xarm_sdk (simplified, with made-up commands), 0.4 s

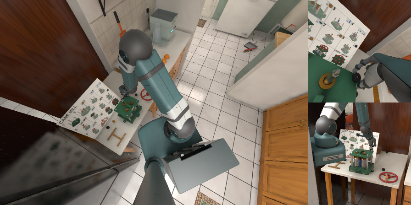R 489 222 185, 2 1 -100, 90 43 2, 7, tips 0 31 125, 31 60 126, 7 45 70. Base. Camera -2 151 929, 41 -15 -90, -35 -94 0
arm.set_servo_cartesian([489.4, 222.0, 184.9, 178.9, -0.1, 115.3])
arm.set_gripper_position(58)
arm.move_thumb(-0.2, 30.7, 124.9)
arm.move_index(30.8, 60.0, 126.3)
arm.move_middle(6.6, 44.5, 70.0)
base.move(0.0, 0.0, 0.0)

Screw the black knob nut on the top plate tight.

arm.set_servo_cartesian([489.4, 221.9, 184.9, 178.9, -0.2, 115.4])
arm.set_gripper_position(0)
arm.move_thumb(12.2, 40.8, 123.9)
arm.move_index(23.7, 47.5, 122.8)
arm.move_middle(6.6, 44.4, 70.1)
base.move(-0.1, 0.0, 0.0)
